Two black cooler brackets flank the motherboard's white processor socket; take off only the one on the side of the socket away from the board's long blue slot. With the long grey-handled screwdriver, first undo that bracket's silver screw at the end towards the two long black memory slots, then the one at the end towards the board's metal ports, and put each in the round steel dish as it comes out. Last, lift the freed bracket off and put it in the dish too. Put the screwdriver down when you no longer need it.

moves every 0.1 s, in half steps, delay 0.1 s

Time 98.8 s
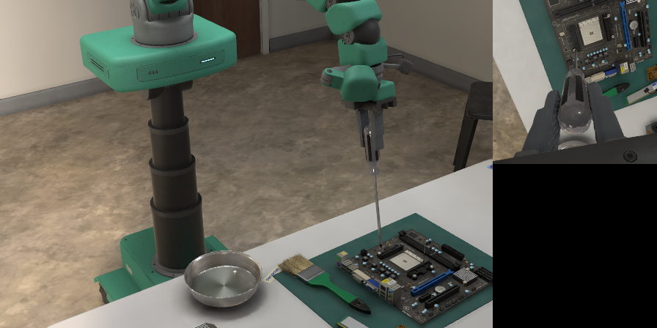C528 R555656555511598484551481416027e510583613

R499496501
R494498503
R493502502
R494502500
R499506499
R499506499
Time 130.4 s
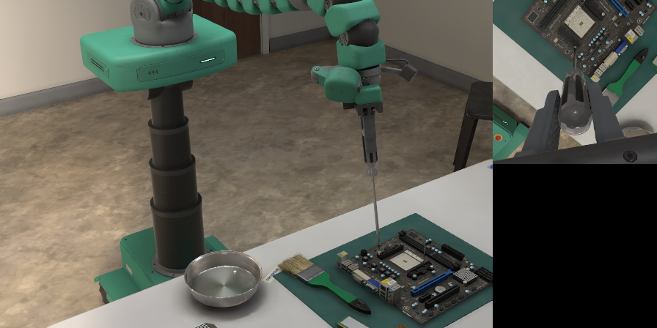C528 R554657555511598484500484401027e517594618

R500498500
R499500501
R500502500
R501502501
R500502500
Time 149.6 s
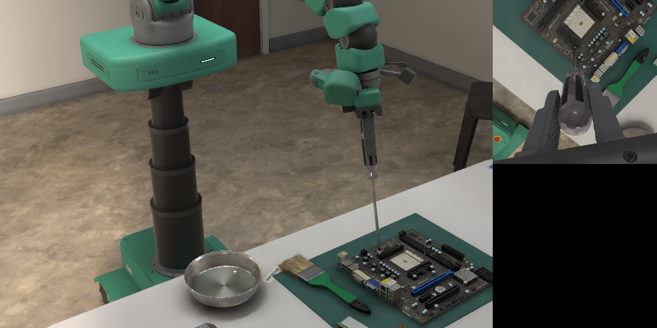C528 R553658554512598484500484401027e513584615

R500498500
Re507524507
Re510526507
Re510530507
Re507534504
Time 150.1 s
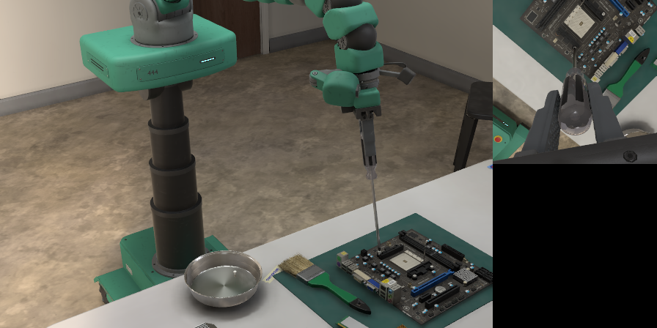C528 R554658554512598485499485401027e516588617

R499498501e506534500
Re504536499
R499498501500500500500e501536496
Re498540493
Re498536493
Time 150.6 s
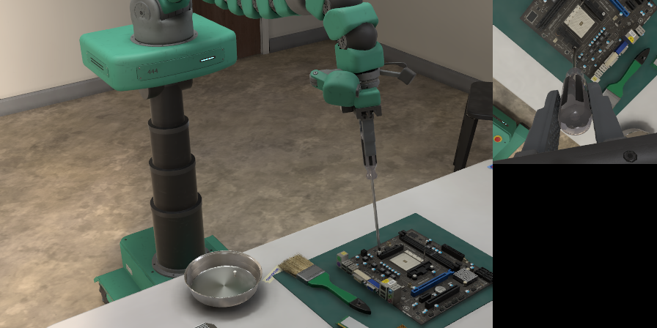C528 R554658554511598485500485401027e517597617

R499498501500498500500e496530493
R499500501499486501500e497518497
R500502500497468506500
R499500501493438510500
R499502501490408516500
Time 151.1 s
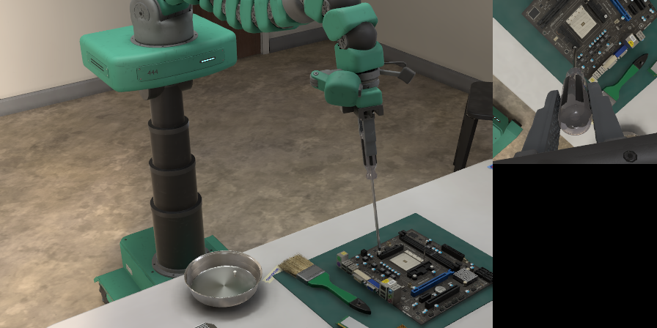C528 R554658555511598484511483402027e516603616

R499502501489392517500
R499502501489388517500
R500502500489388517500
R500500503489388517500
R499500501489388517500
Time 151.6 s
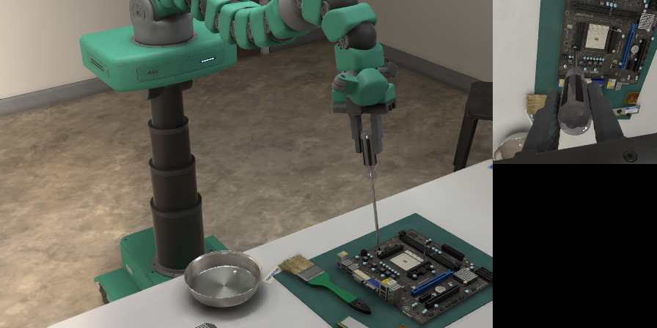C528 R554658554511598484588483455027e514609613

R499500501489388517500
R499500501489390517500
R500500500488390519500
R500500500488388519500
R500498500489388520500
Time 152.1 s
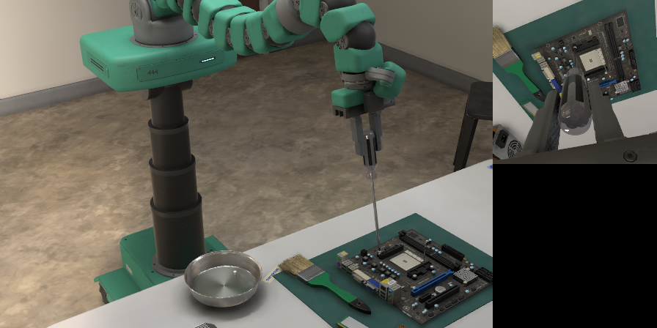C528 R554658554512598484585499553027e513611612

R500498500488388519500
R499498501488388519500
R499498501489390517500
R500498500488390519500
R499498501488390519500
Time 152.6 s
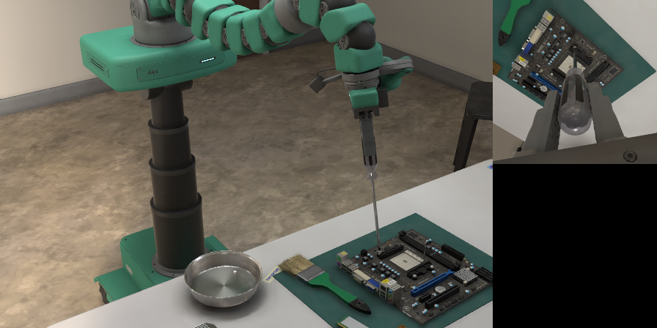C528 R554658554512598484496516599027e511610611

R500498503488390519500e483474495
R501498501486390517500
R501498501488388519500
R500498500488388516500e486452497
R499498501488394516500
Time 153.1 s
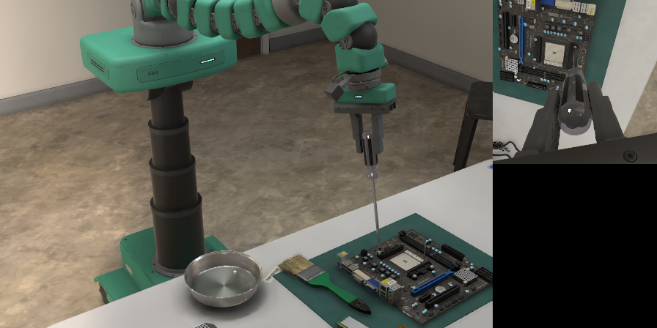C528 R554658554511598485412517544027e507600609

R499492501493430510500e496474499
R500484503497474503500e494464503
R497468509496504496500e482436510
R489454514494518492500e464428520
R486452517493524487500e459428525
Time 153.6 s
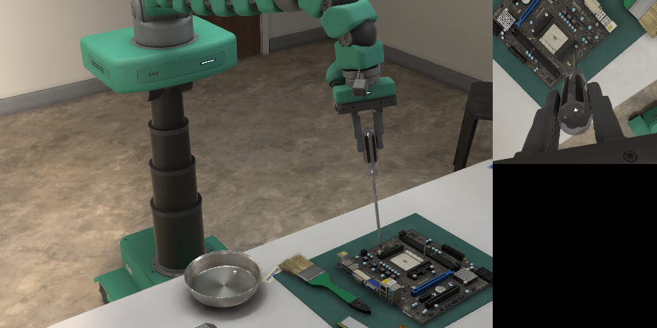C528 R553656555512598484401512496027e504590610

R483472517494526483500
R479482513493528482500
R478482512493530482500
R479486510494532480500
R478492512494538477500
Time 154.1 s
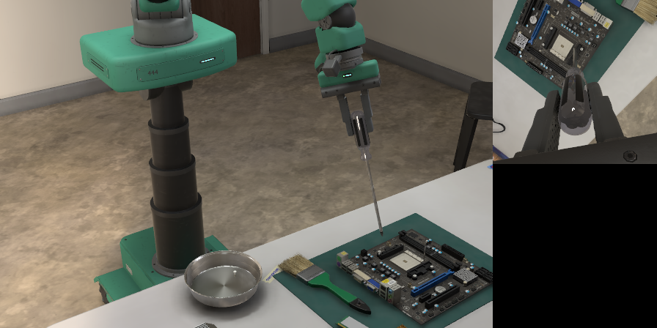C528 R549650559520594473405526519027e496571620

R475494512495542473500
R473496513495544470500
R473498510495542470500
R478502512497540472500
R480502509499538472500
